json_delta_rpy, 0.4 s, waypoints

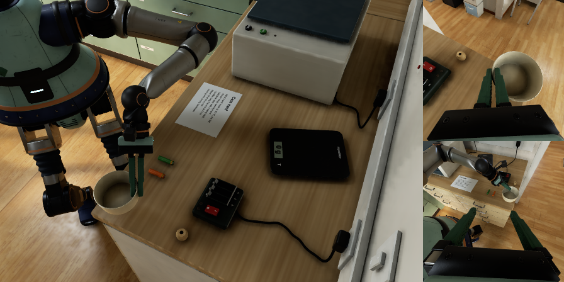R 308 -29 1150, 28 70 -65, 89 -45 -10, 80. L 520 203 908, 66 -25 -71, -23 -96 14, 6. Camera 989 259 1654, -59 18 -79, 32 95 -2

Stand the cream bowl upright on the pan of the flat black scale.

{"right": {"position": {"x": -0.1, "y": -0.1, "z": 0.0}}, "left": {"position": {"x": -8.9, "y": 153.5, "z": 13.7}, "rotation": {"roll": 0.0, "pitch": 0.2, "yaw": 18.0}, "grip": 0.01}}
